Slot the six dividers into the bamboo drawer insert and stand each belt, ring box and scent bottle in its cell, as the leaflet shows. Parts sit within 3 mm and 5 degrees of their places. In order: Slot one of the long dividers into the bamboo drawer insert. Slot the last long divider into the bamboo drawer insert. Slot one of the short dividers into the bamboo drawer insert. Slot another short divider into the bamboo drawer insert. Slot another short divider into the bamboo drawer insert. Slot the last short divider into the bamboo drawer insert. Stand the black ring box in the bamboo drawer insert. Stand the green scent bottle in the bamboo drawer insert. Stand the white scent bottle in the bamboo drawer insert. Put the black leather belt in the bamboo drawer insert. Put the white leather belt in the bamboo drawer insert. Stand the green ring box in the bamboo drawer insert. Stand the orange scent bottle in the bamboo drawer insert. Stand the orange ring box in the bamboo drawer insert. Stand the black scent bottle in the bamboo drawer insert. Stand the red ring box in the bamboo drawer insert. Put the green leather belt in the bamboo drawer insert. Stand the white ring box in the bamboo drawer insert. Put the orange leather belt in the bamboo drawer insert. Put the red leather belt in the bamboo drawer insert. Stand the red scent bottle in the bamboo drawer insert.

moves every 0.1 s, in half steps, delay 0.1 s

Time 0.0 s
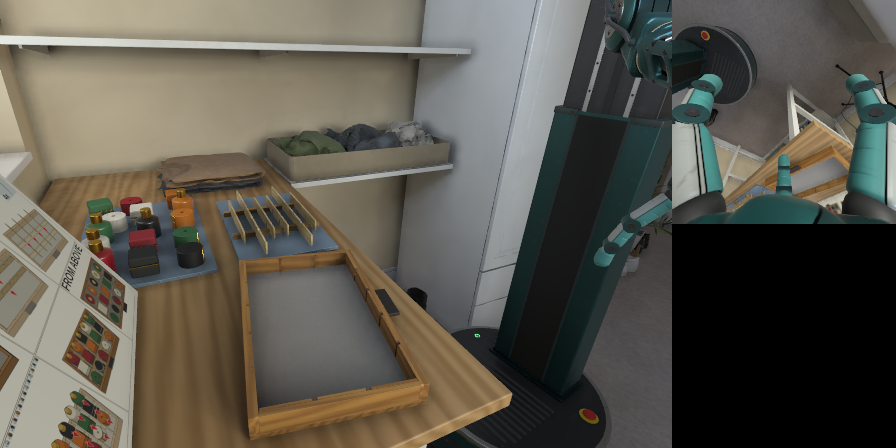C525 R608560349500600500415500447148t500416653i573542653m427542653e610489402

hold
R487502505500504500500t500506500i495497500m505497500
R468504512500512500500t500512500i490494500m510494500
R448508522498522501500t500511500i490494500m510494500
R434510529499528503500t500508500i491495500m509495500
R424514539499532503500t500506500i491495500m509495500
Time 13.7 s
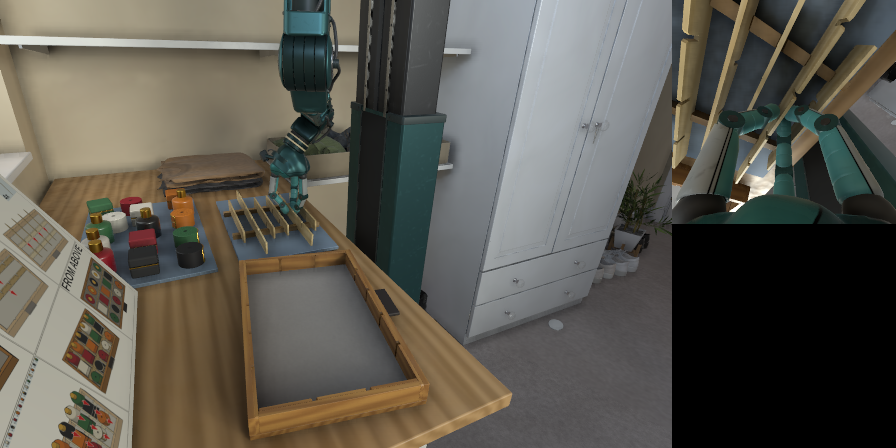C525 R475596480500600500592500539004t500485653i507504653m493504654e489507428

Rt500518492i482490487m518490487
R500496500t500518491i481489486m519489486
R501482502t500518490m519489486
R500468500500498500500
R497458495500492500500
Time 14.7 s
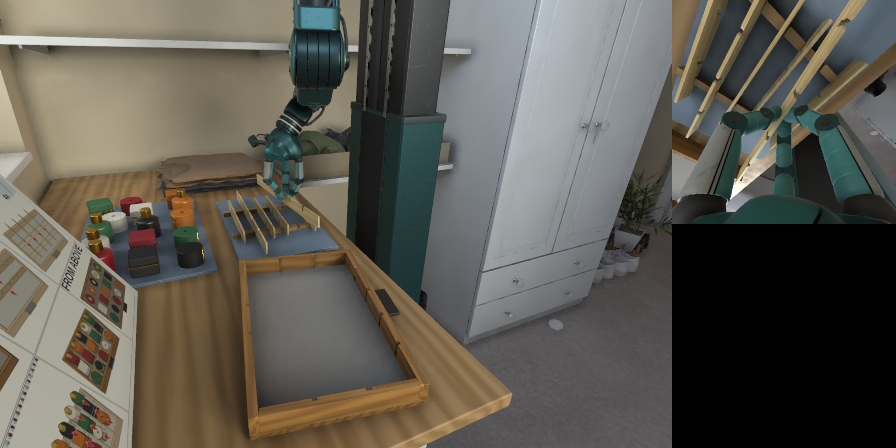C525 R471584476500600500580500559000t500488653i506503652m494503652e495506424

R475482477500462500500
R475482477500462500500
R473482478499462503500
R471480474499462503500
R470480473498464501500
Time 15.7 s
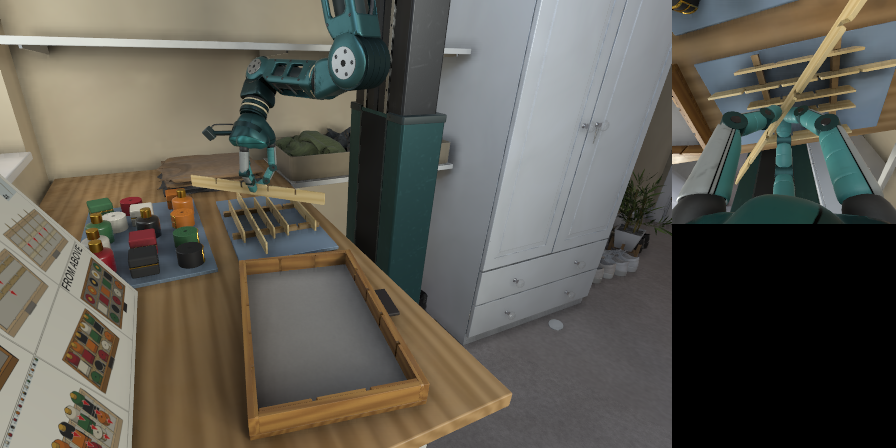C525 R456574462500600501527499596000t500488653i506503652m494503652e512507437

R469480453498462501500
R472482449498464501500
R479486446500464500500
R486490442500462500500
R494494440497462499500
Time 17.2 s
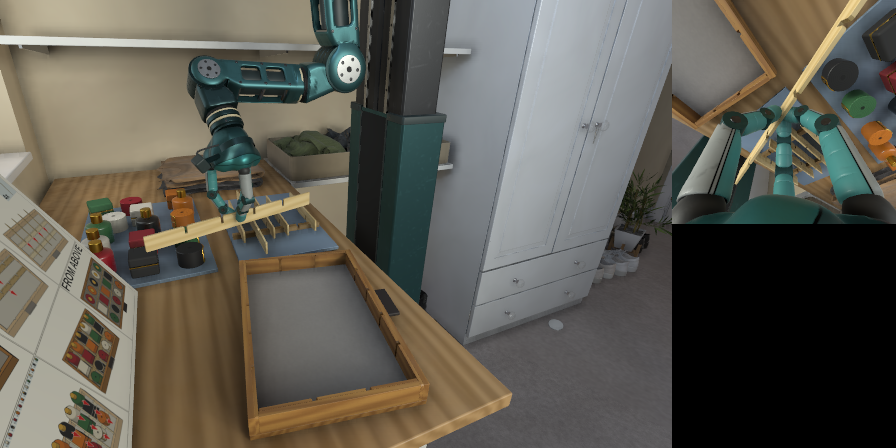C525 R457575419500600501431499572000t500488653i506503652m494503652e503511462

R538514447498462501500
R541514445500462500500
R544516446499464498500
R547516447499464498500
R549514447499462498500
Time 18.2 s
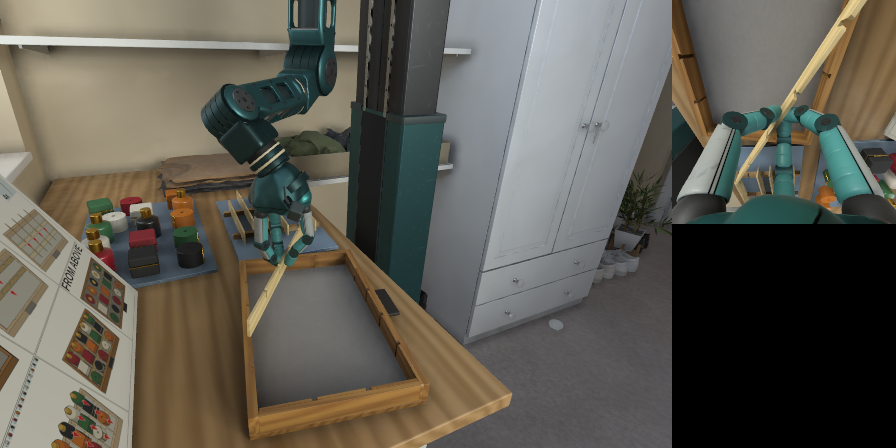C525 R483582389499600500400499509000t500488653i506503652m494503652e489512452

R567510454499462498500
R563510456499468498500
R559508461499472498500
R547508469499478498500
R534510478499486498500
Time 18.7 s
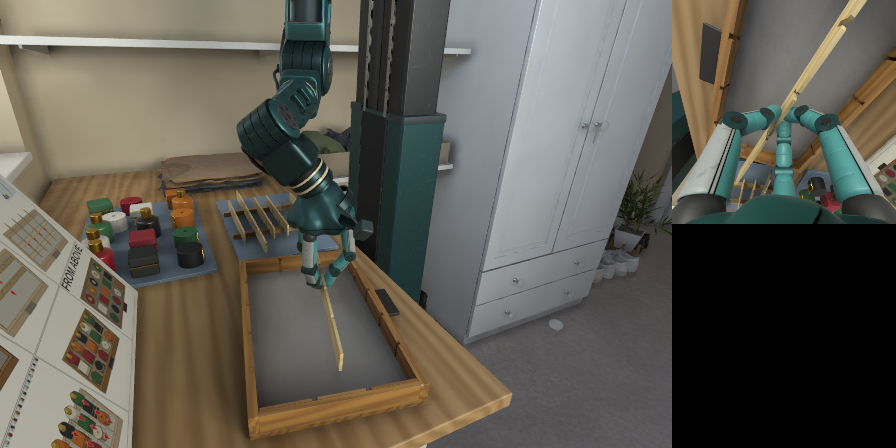C525 R499585378499600500402499480000t500488653i506503652m494503652e488510439

R516506487499492498500
hold
hold
hold
R501500502
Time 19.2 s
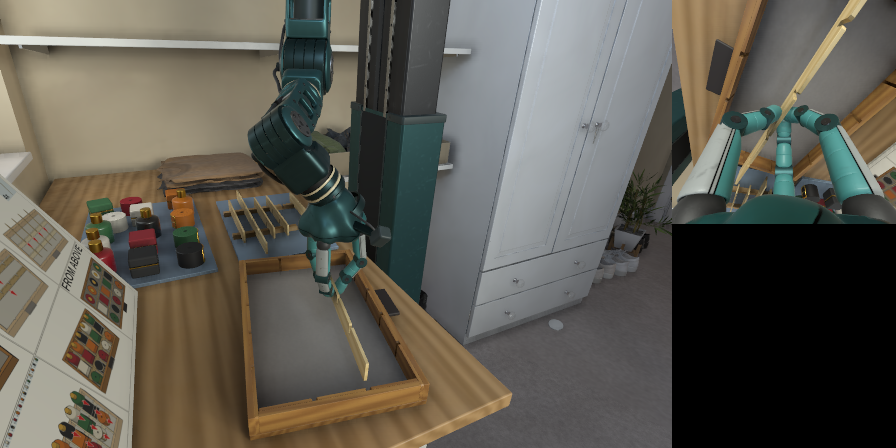C525 R501586377500600499403500477000t500488653i506503652m494503652e489510436

R501502502
R504510503498500496500
R504518503496498493500
R502518504
R501514502
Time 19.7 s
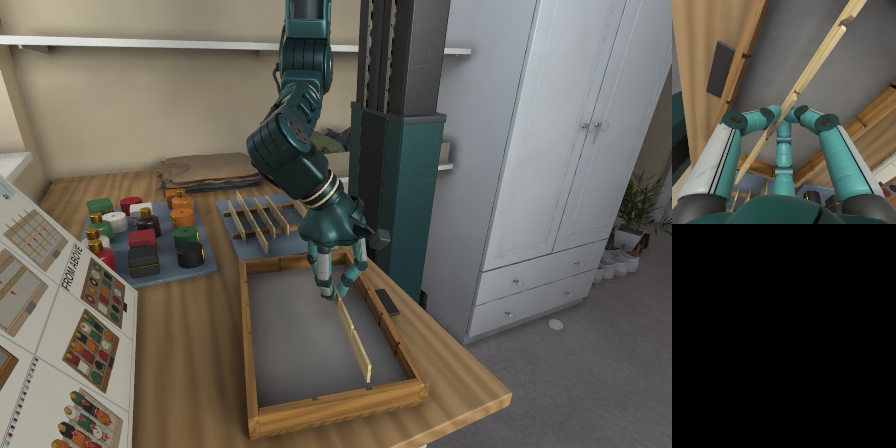C525 R502588377503600498403502476000t500488653i506503652m494503652e488510436

R503508501
R504504500
R498502501
R491500500
R495500503
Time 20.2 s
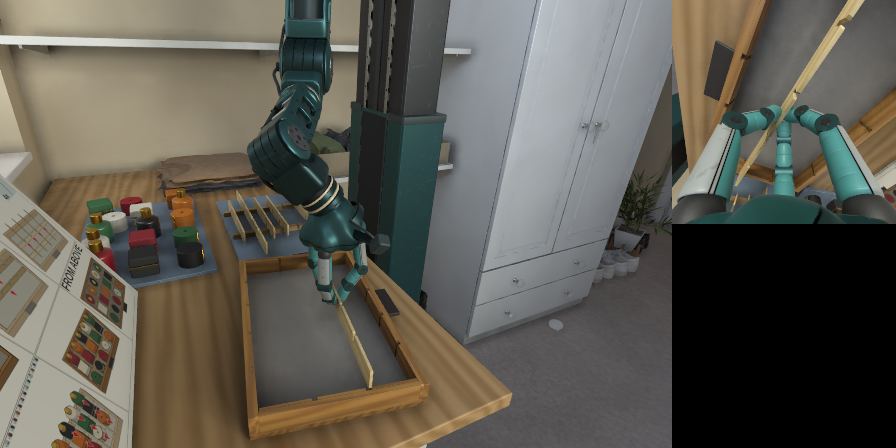C525 R502590377503600498403502476000t500488653i506503652m494503652e488510436

R502502504
R504504503503500501500
R503506501505500502500
R503506501505500502500
R504504503
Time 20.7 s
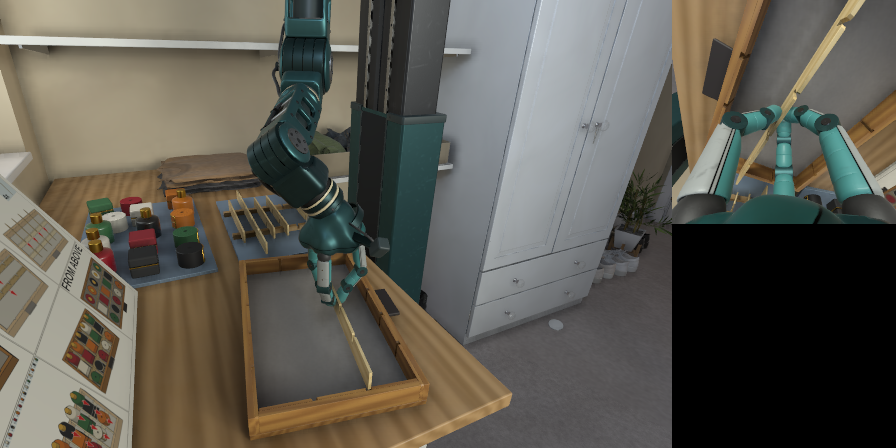C525 R502591378502600500403502476000t500488653i506503651m494503652e488509435

R498502501
R494504501
R496514500
R500524500
R501528502
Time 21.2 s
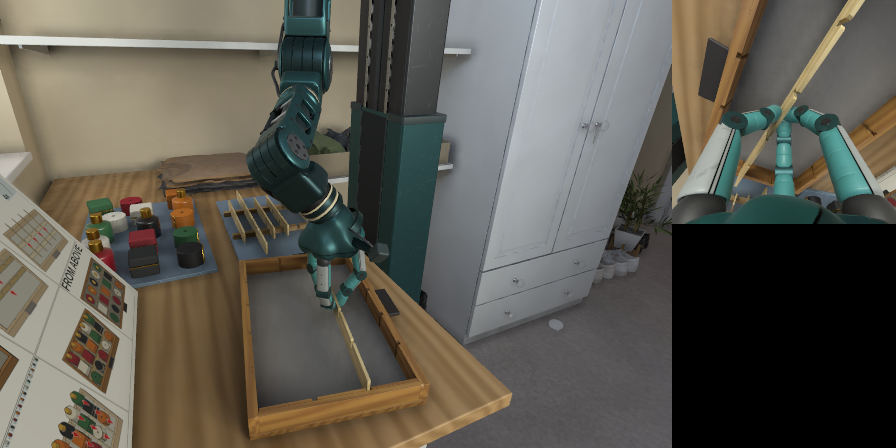C525 R502594377502600501403502476000t500488653i506503651m494503652e488509432

R500524500
R500514500
hold
hold
R500502500t500513493i486492490m514492490
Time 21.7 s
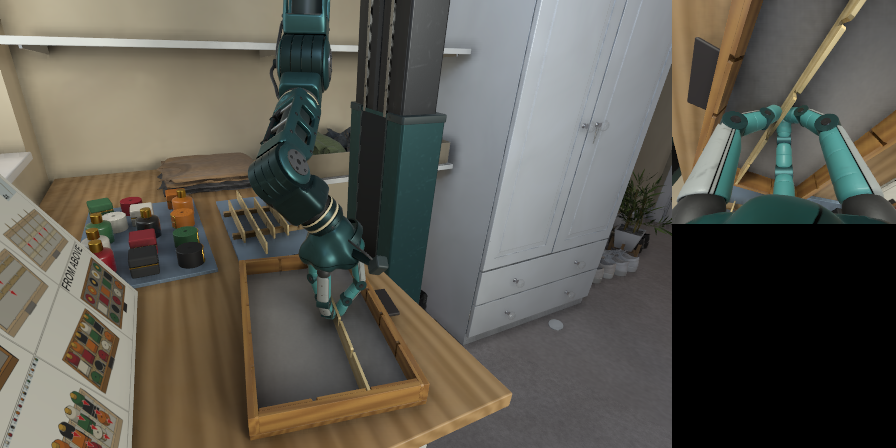C525 R502597378502600501403502476000t500488653i506503651m494503652e488508431

Rt500505498i495497497m505497497
Rt500499500i501500500m499500500
Rt500499500
Rt500499500i501501500m499501500
Rt500498500i502501500m498501500
Rt500495499i506504500m494504500
Rt500494499i509505500m491505500
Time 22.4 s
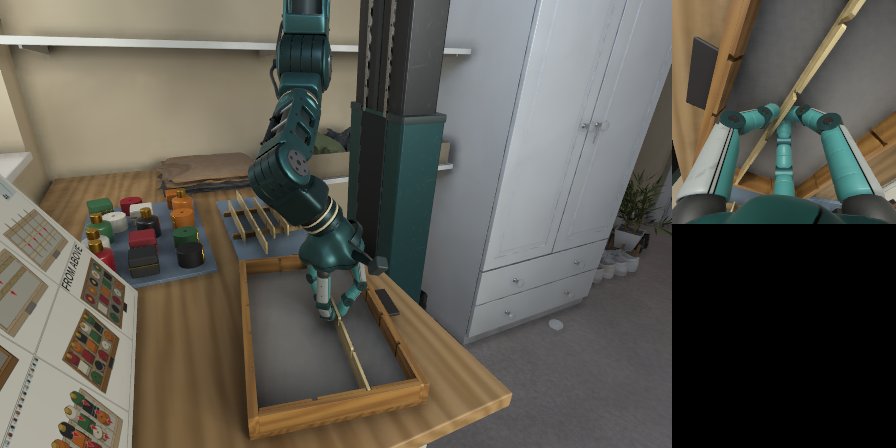C525 R502597378502600501403502476005t500485653i508505652m492505652e488508431

Rt500497499
Rt500501500i504502501m496502501
R500496500t500501500
R500480500
R500460500
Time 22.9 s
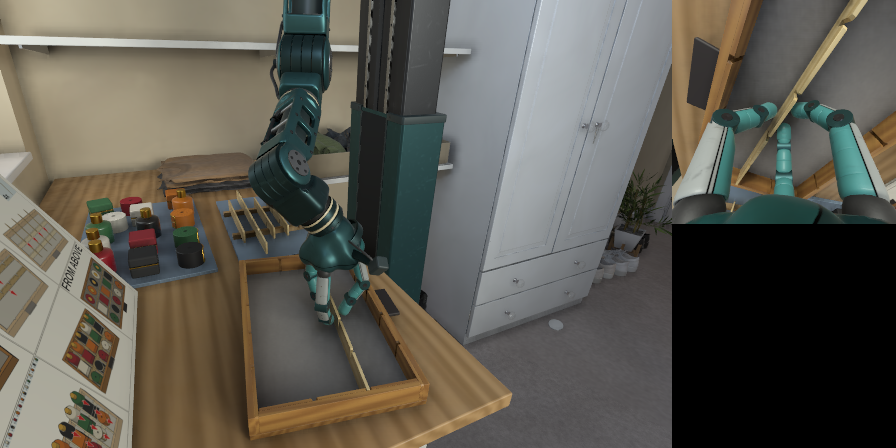C525 R502597377502600500403502476021t500482652i516510652m484509653e488508431

R497440504500502500500
R489432514500504500500
R468452543501512502500
R446478570502520504500
R434496586502524504500
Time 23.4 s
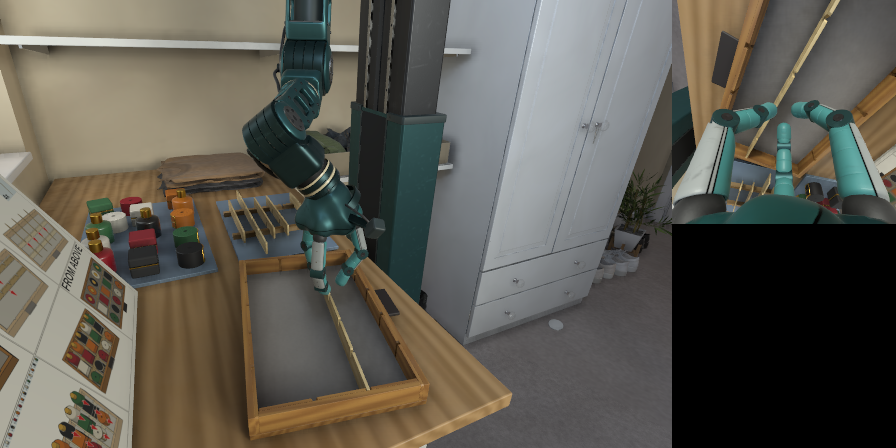C525 R499584381502600500402502480021t500481652i516510653m484509653e488511441

R433504589502524504500
R433508589503524505500
R433508589503524505500
R432508587503524505500
R433508589504526507500
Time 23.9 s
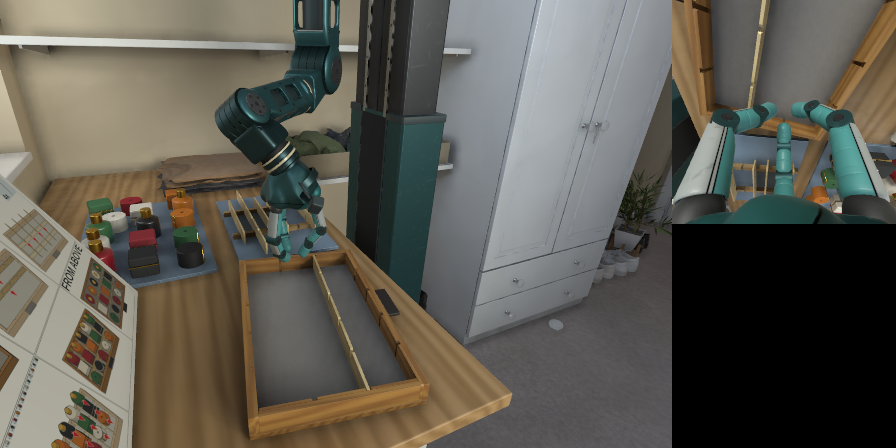C525 R482584404499600501400499501021t500481652i516509653m484509653e493512461

R433508589505526506500
R436508589506524508500
R436508589507524510500
R439506592509524509500
R446504596510524511500
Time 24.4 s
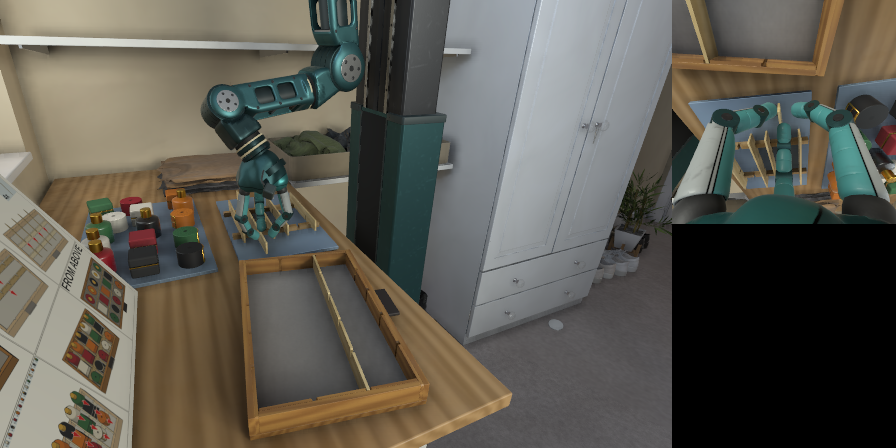C525 R463586430495600506404493526021t500481652i516509653m484509653e505510463

R454504598513524511500
R465502602513526511500
R473500604512530510500
R480500596510528506500
R487500583509524504500
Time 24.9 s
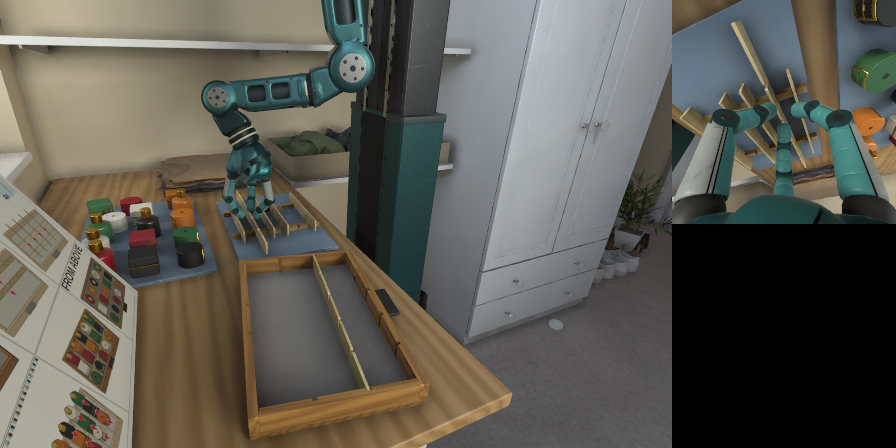C525 R454586454490598515412484545021t500481652i516509653m484509653e508510457

R490500564509520504500
R493500547506516503500
R493500526
R497500511
hold
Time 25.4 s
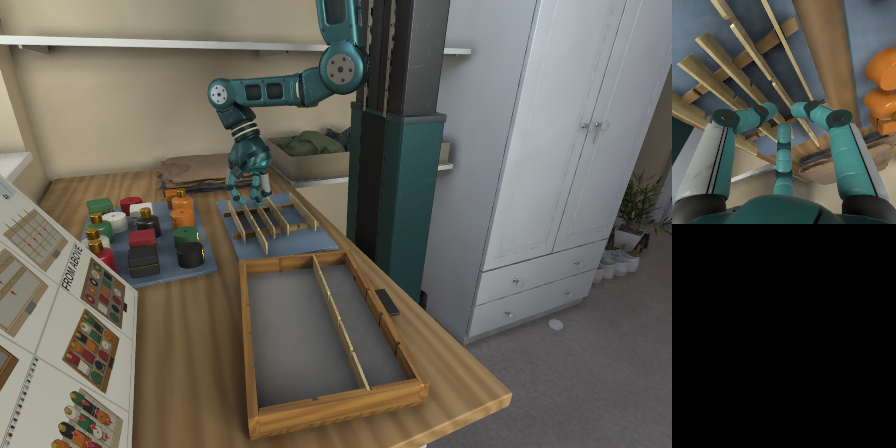C525 R452586469490597521421479558021t500481652i516509653m484509653e506510452

hold
R500514500
R500530500
R500538500
R500538500
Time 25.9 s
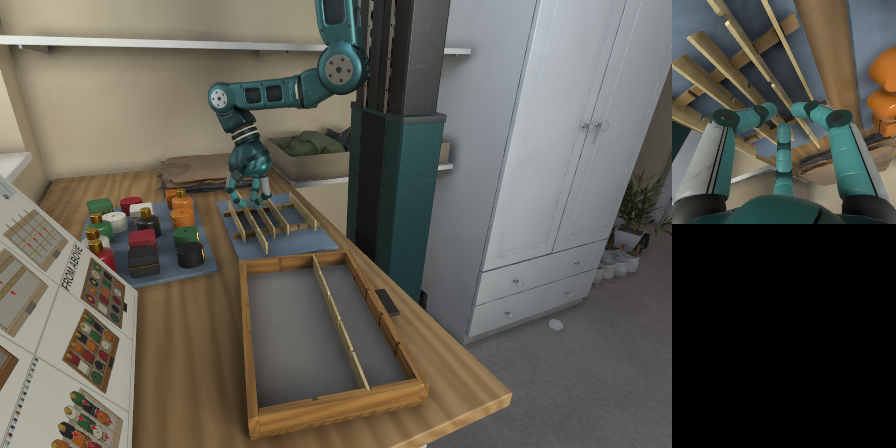C525 R452589469490597522421479558021t500481652i516509653m484509653e505511452

R500532500
R500524500
R499512498
hold
hold
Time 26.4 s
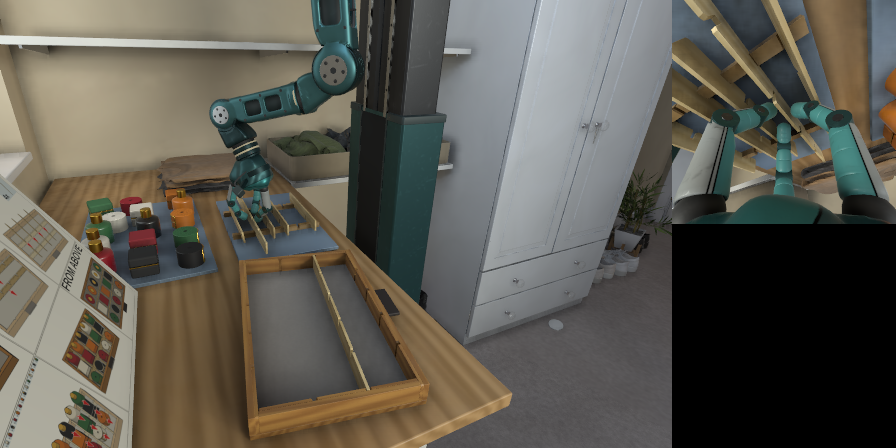C525 R452596469490597522421479558020t500481652i515509652m484509653e503511452

Rt500502500i498499500m503498499
Rt500505500i496498500m505497499
Ri496498500m505497500
Rt500505500i496498500m504498500
Rt500505500i496498500m504498500
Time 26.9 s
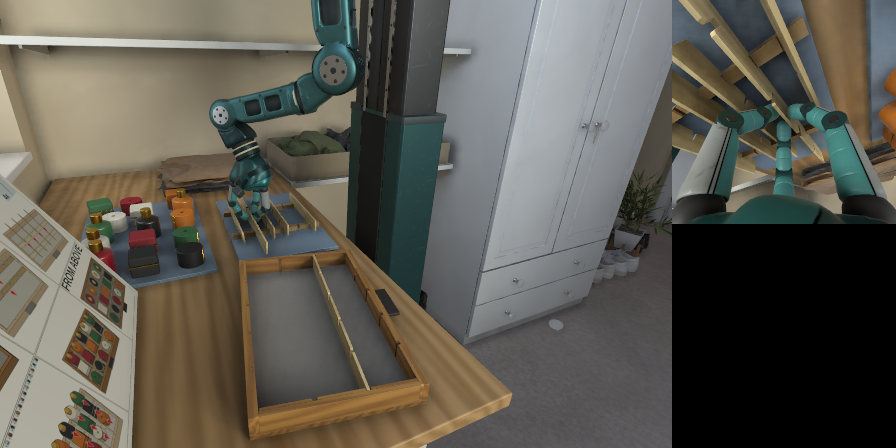C525 R452596469490597522421479558011t500486652i512507652m488507652e503511452

Rt500505500i496497500m504497500
Rt500505500i500500499m505497500
Rt500499500i500500499m505497500
Rt500501499i496498498m502499498
Rt500507496i488493494m509495494
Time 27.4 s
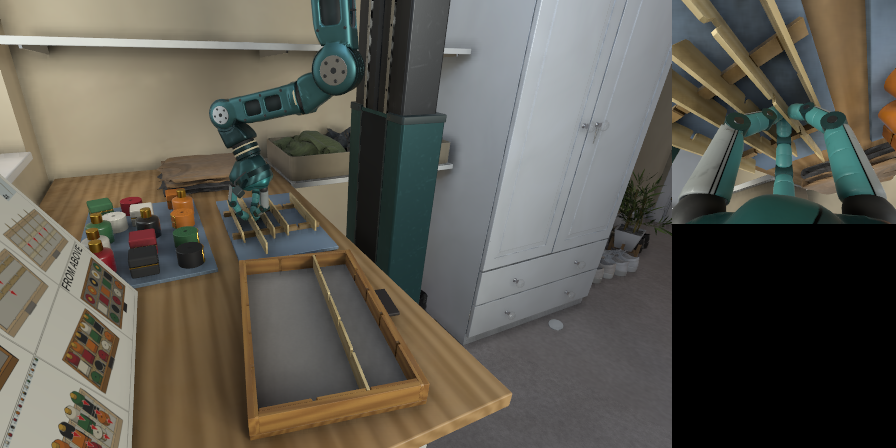C525 R452596469490597522421479558005t500490653i512507653m493504653e503511452

Rt500513493i481489489m515491489
Rt500516491i477487485m520489485
R501498502t500514492m519489486
R501484502
R501468497m518490487
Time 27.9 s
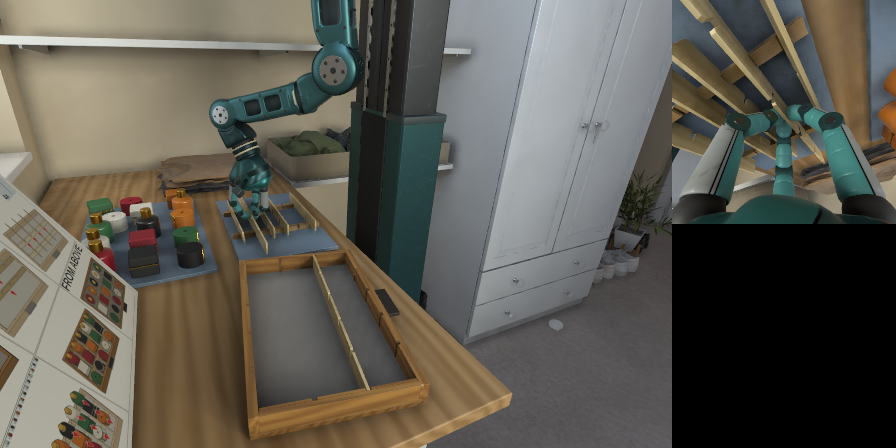C525 R452596469490597522421479558000t500493651i510506652m494503651e503511452

R502456486
R501454470
R501468441
R502484411500498500500
R508494397
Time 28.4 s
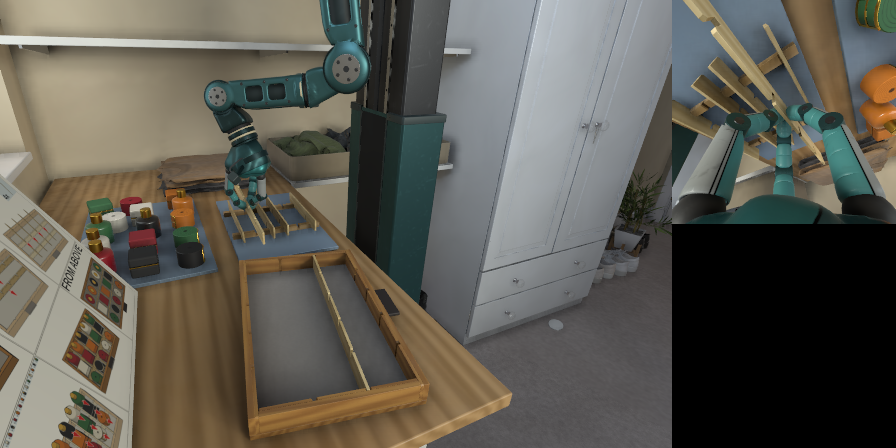C525 R452586458490597522421479557000t500493651i510506652m494503651e508510456

R516498395
R526500397
R533500398497502499500
R540500398497504499500
R543500401497506499500
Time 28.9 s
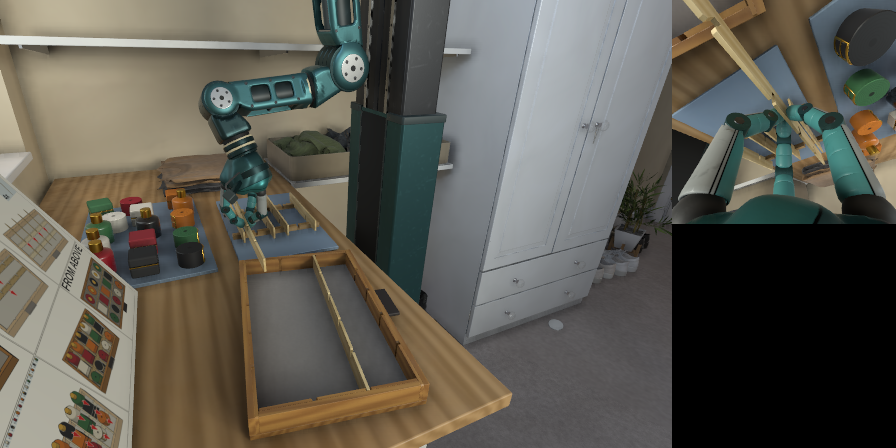C525 R459585431490597523421478557000t500493651i510506652m494503651e503511465

R544502403497508499500
R547502404497510499500
R549502403497512499500
R549500403497512499500
R549500403497510499500
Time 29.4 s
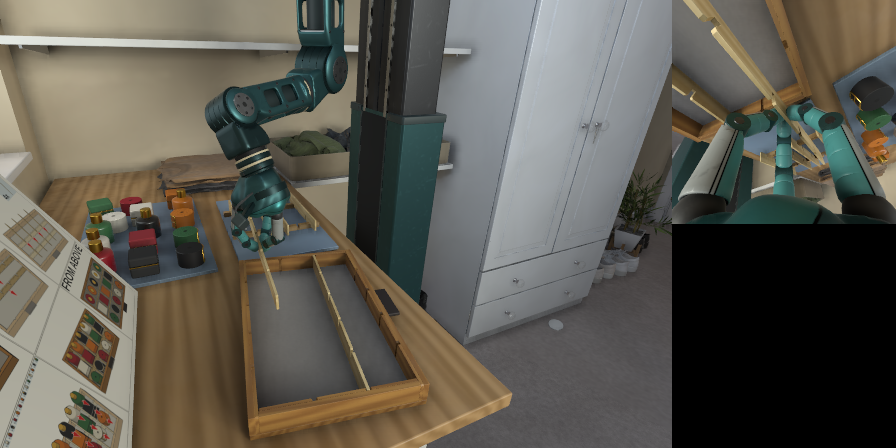C525 R470586408491597524426478563000t500493651i510506652m494503651e494512463

R550500405497510499500
R550500405
R547498408497506499500
R543498417
R538498431
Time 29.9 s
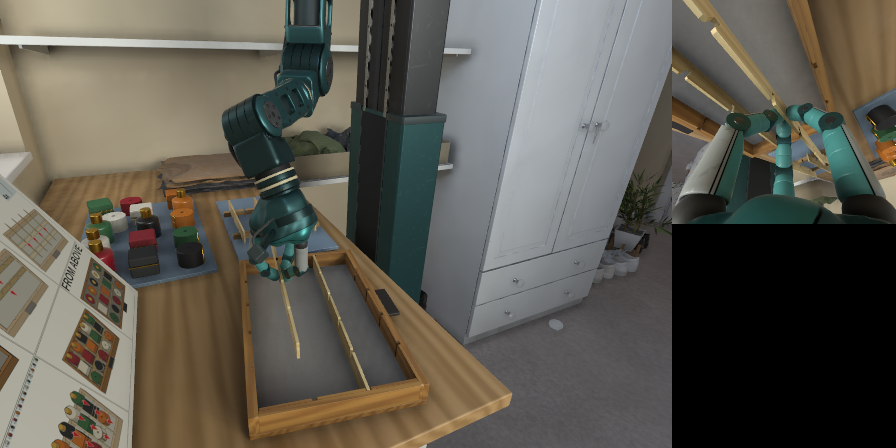C525 R483585382493597524430478568000t500493651i510506652m494503651e488511443

R529502447499502498500
R519504463
R509504482
hold
R500500500
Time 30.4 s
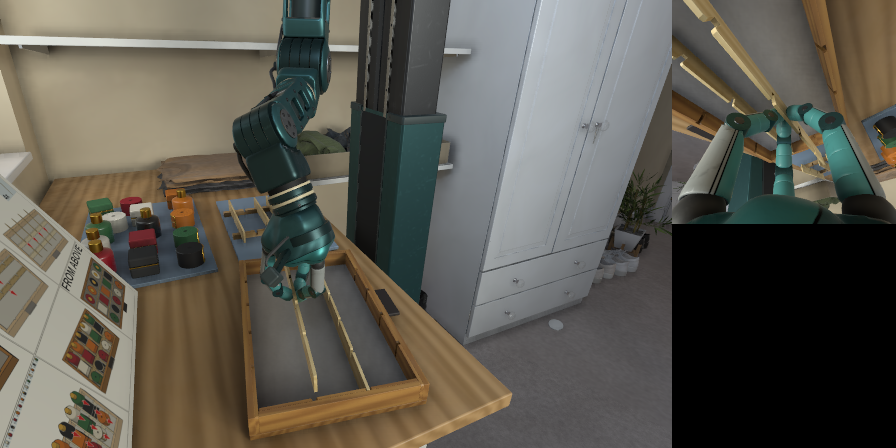C525 R488586373493597524431478569000t500493651i510506652m494503651e487509435

hold
R500500500
R498508501499500503500
R496516502498500505500
R497518504500500504500
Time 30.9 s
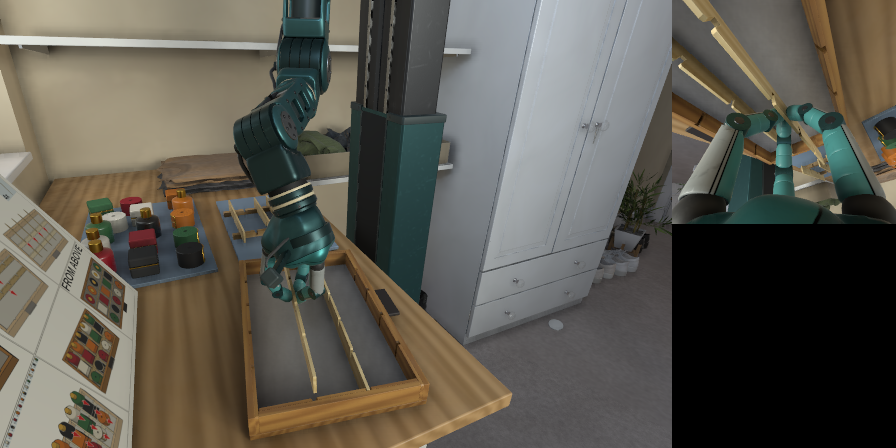C525 R488587374492597523431478569000t500493651i510506652m494503651e487509435

R498514501
R502508499
R504504500
R500502500
R494502497
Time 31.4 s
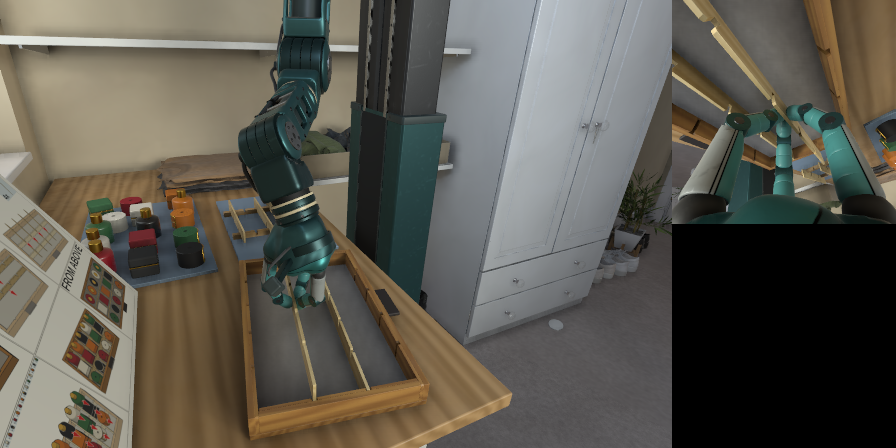C525 R488590374491597524431477569000t500493651i510506652m494503651e488509434

R495500496
R503500496
R504504500496500500500
R503506501493500499500
R503504501495500498500
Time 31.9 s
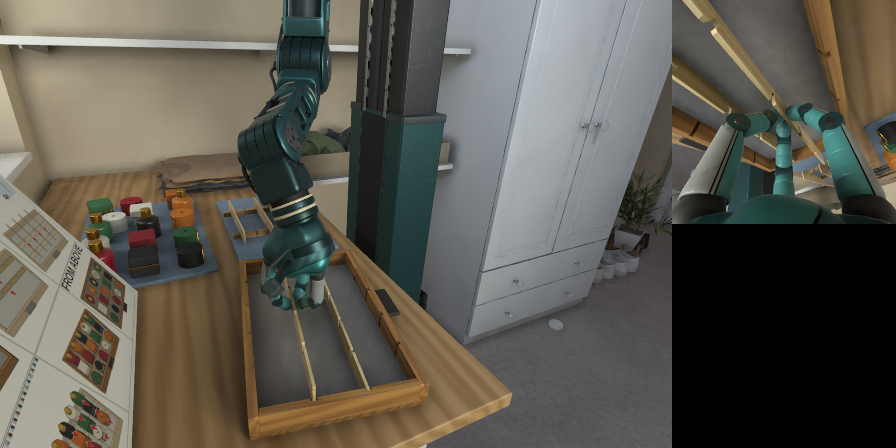C525 R488591373491597522431478569000t500493651i510506652m494503651e488509434

R503502501
R497502499
R494506497
R496516500
R501524502
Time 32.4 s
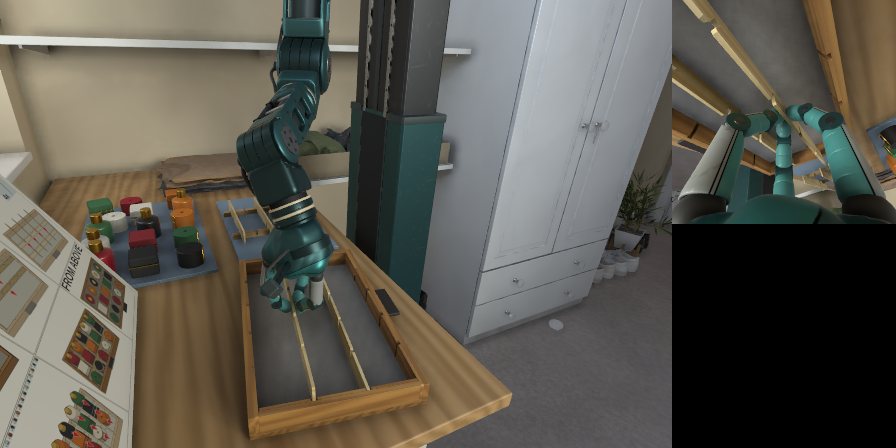C525 R487593373492598521431480570000t500493651i510506652m494503651e487509435

R501526502
R500524500
R498514501
hold
hold
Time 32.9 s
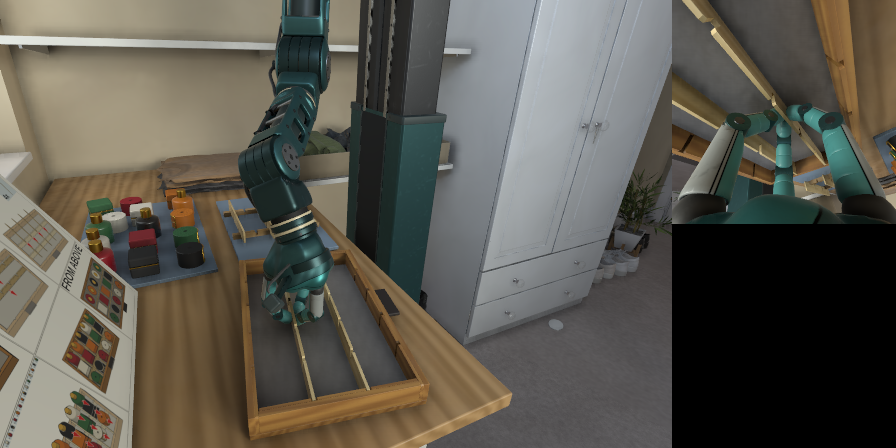C525 R487597373492598521431480570000t500493651i510506652m494503651e487509433

Ri479488486
Rt500508495i485491490m512493491
Rt500497499i496498497m500500498
Rt500490501i505503500m491505501
Rt500489502i506503500m490506502
R500500500t500490502i506503500m490506502
Rt500496501i503502501m495503501
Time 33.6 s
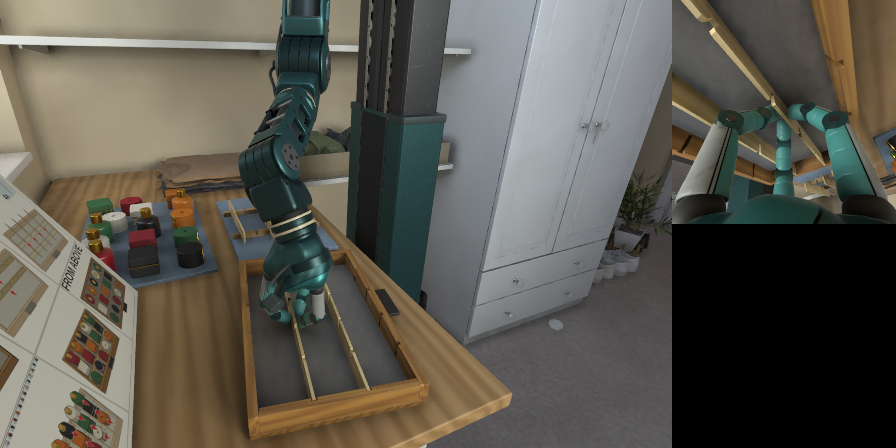C525 R487597374492598520431480570013t500484652i514508652m488507652e487509433

Rt500499500m499501500
R500498500t500501500
R500482500i499500500m501499500
R500462500
R501440502
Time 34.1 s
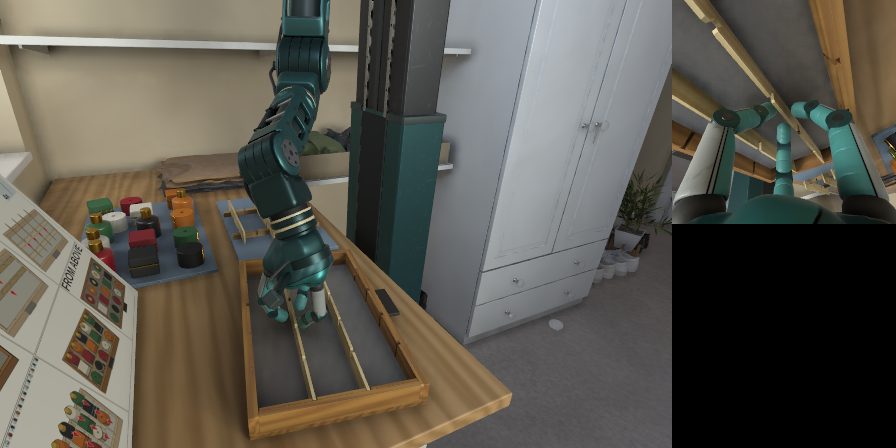C525 R487593373492598520431480570021t500481653i516509653m484509653e487509435

R495432507
R474448533499502498500
R449474562497506499500
R436494580497510499500
R432504582497512499500
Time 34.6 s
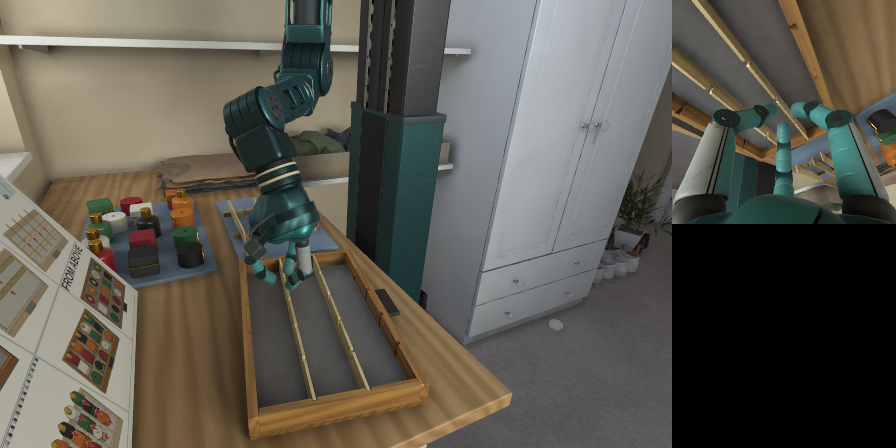C525 R479583384494598518434482573020t500481653i516509653m484509653e488512449

R433508584497514499500
R436510585497516499500
R440512585496518500500
R444510587496520502500
R446508591496522502500
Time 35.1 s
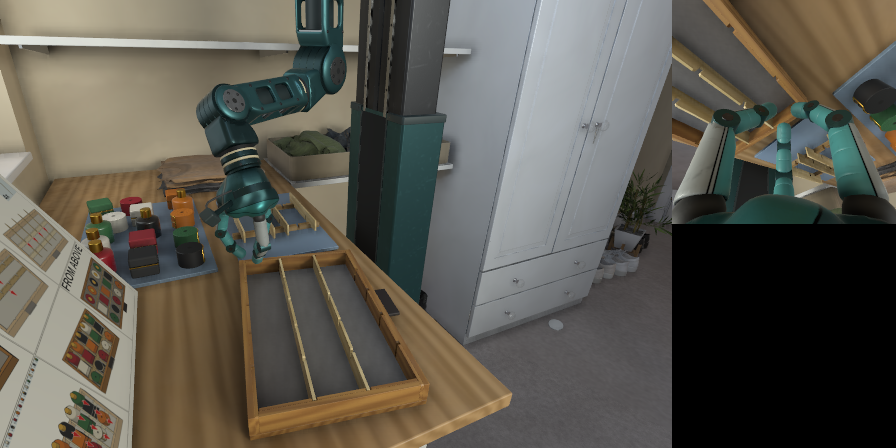C525 R463585407498599515446487583020t500481653i516509653m484509653e496512463

R449508594496524500500
R456510597496526500500
R461508599496530502500
R466506601496532502500
R473504604496532502500
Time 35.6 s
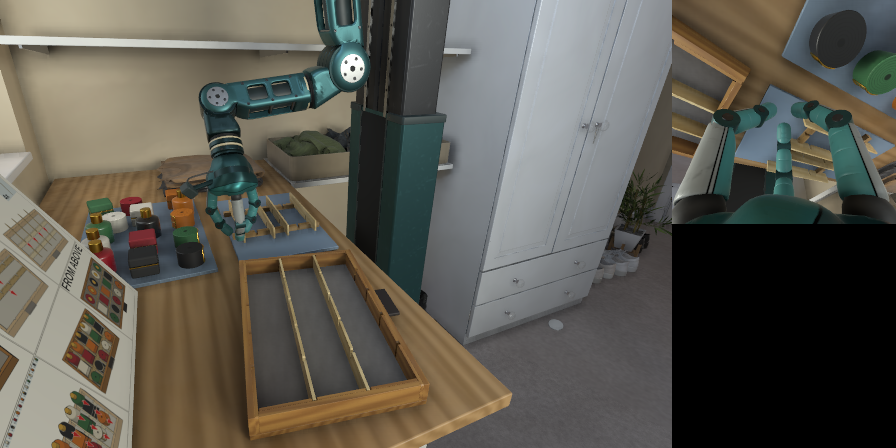C525 R453586429501600509465492593020t500481653i516509653m484509653e505510462

R483504606496532502500
R492502607496532502500
R507500605496532502500
R520498600496530502500
R529498586497526504500
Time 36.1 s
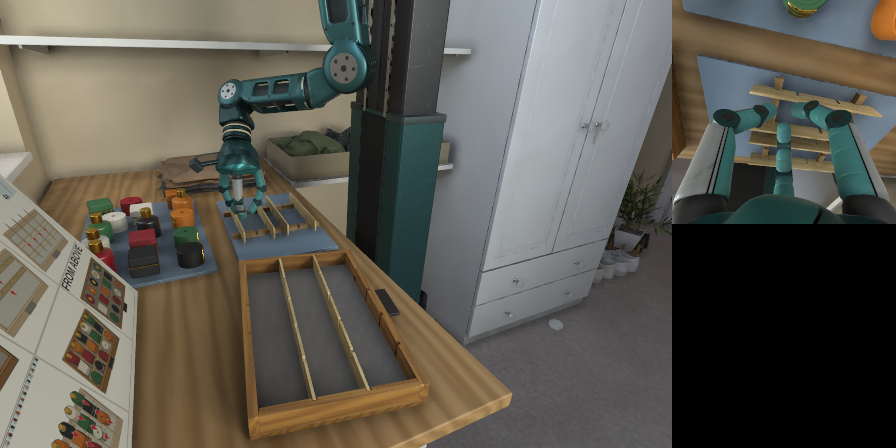C525 R452586459501600502497498600020t500481653i516509653m484509653e508510447

R529496573499524503500
R523496558500520500500
R516498544500514500500
R508500525
hold
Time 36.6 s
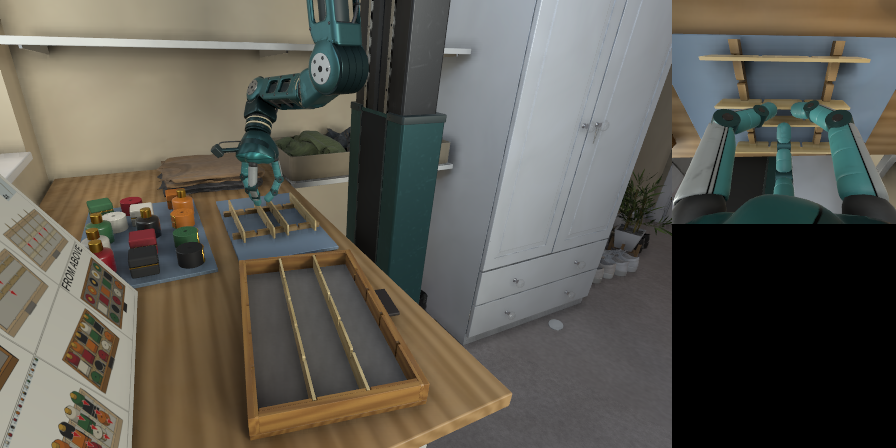C525 R458586472499600500512500599020t500481653i516509653m484509653e502510442

R501500502
hold
R500502500
R501516497
R502530495500502500500
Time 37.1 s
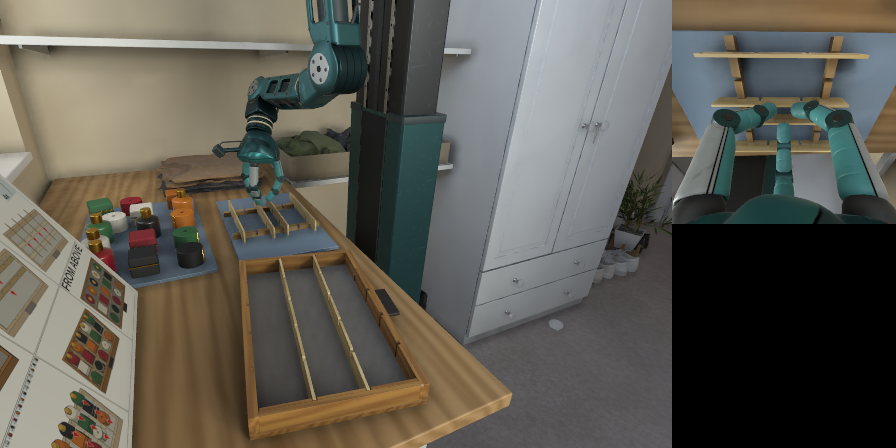C525 R458587472499600500511500599020t500481653i516509653m484509653e502510442

R502538495
R502538495
R501532497
R500524500
hold
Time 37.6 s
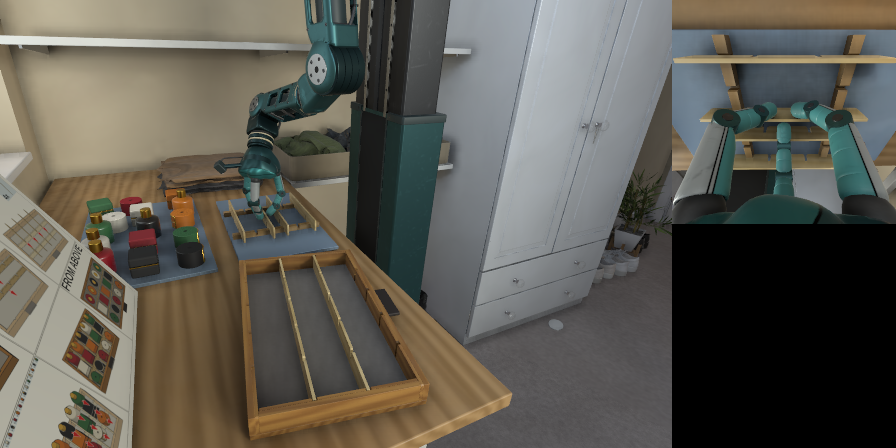C525 R458595471499600500512500599020t500481653i516509653m484509653e501510443

R500504500
hold
Rt500503500i497498500m501499501
Rt500506500i495497500m503498501
Ri495497500m504498501
Rt500506500i495497500m505497500
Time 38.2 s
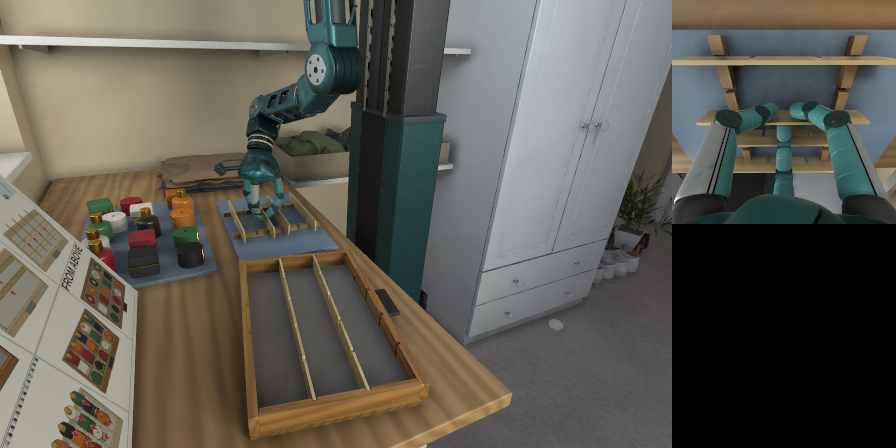C525 R458596471500600500512500599012t500485653i513507653m488507653e501511444

Rt500506500i495497500m506497500
Rt500506499i494497499m501499499
Rt500504498i495497497m506496496
Rt500508494i489493492m514492491
Rt500513491i483490487m521488486
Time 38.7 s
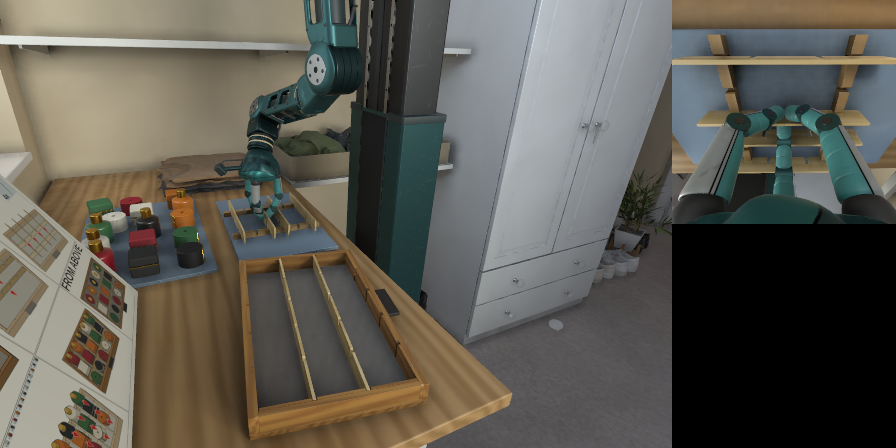C525 R458596471499600500512500599003t500491652i508504652m489506653e501511444

Rt500514491i482489486m523487484
R500498500t500513493m523487485
R500484500i483490488
R499468498500498500500
R494456488500494500500
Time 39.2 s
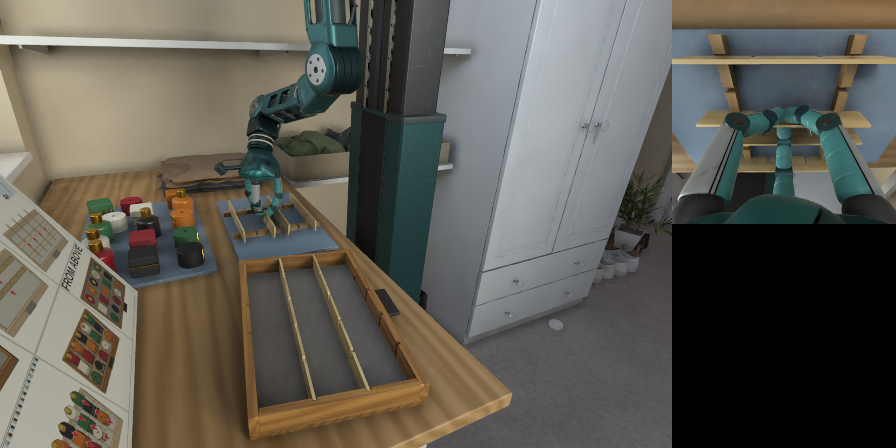C525 R458595471499600500512500599000t500493651i506504651m490506653e501510443

R486452473499488498500
R477456451499478498500
R466462430500470500500
R463468415498468501500
R466470407498466501500
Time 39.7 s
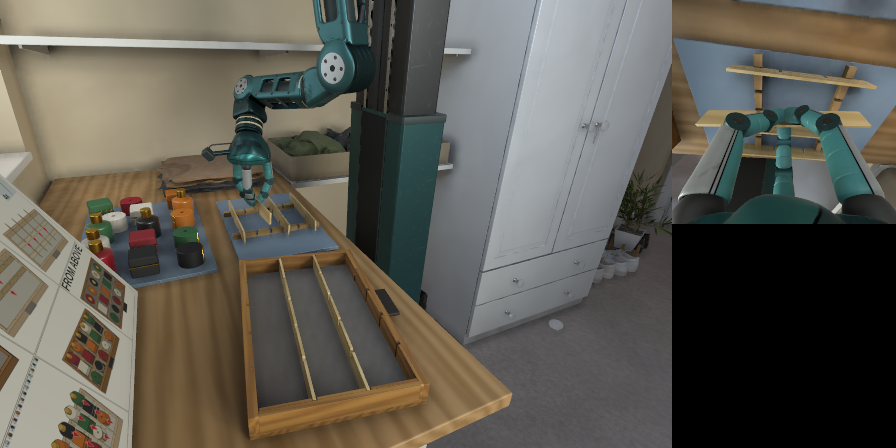C525 R453584461500600501497499600000t500493651i506504651m490506653e507510445

R478472401498466501500
R494476397498466501500
R512480397498466501500
R524484398498466501500
R536488400496466500500
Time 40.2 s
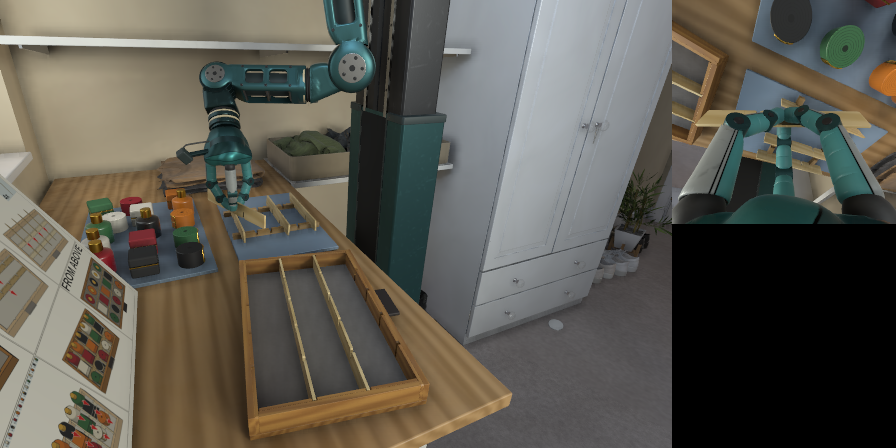C525 R450576433500600502464498593000t500493651i506504651m490506653e508510460

R543492404496466500500
R548498405497464499500
R553502407497464499500
R557506410497464499500
R561508412497464499500
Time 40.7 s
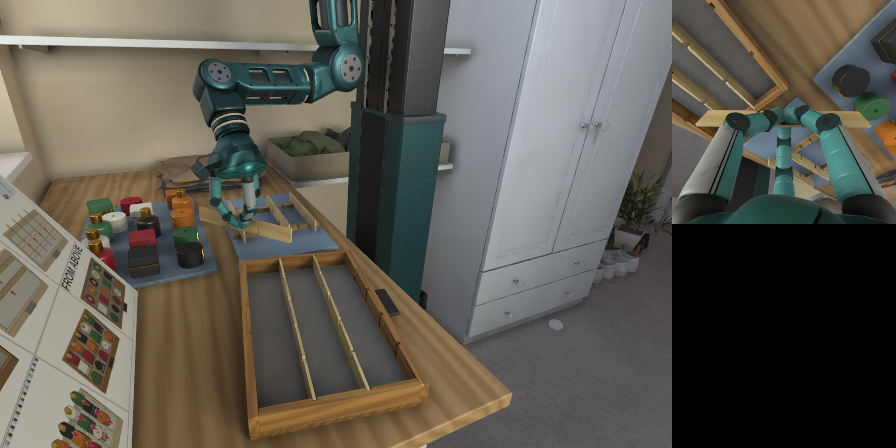C525 R462575408499600501436499577000t500493651i506504651m490506653e499511465

R562512416497464499500
R565516417499464498500
R566520419499466498500
R567522420498466496500
R569522424496468497500
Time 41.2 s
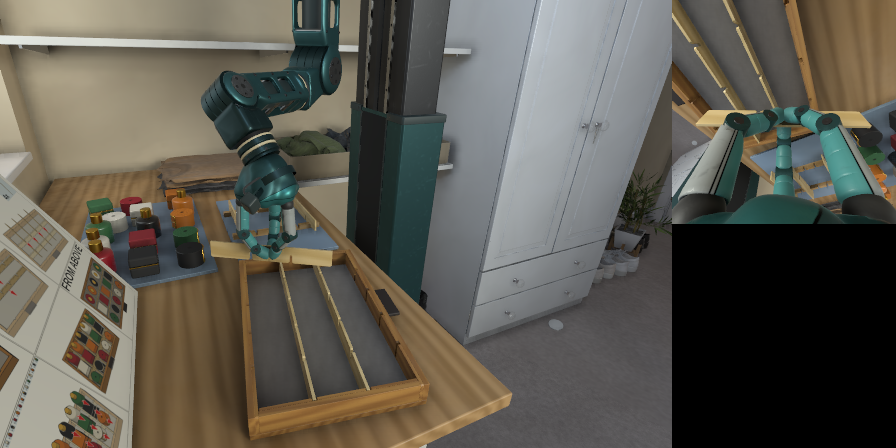C525 R477579389499600501416498555000t500493651i506504651m490506653e491512457

R568522427497470499500
R560520433499474498500
R549518443499478498500
R536516457499484498500
R526514468497490499500
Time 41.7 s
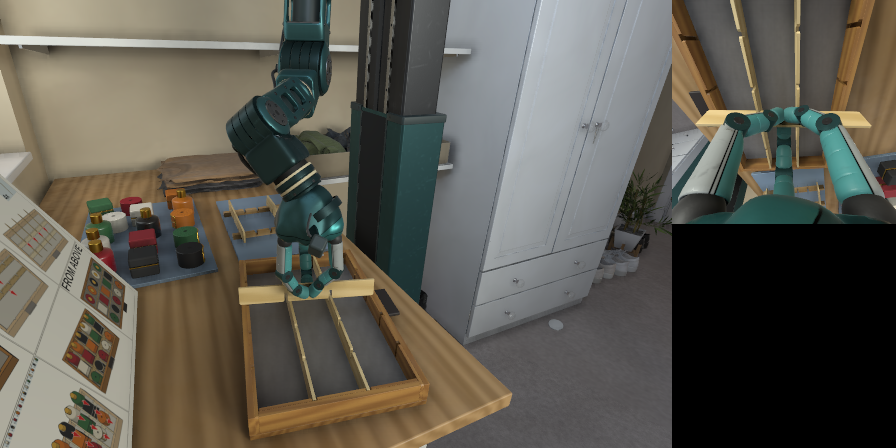C525 R494584371499600501405499532000t500493651i506504651m490506653e487510439

R514508484497494499500
hold
hold
hold
hold
